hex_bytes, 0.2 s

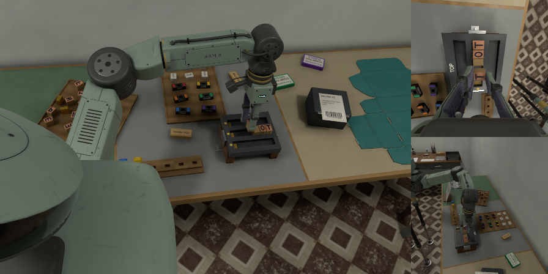R 183 745 629, 2 99 -14, 16 -14 -98, 23. Base. Camera 865, 6 80 60, 100 -7 0

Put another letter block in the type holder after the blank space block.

7FC7F085E800800800D85800800800
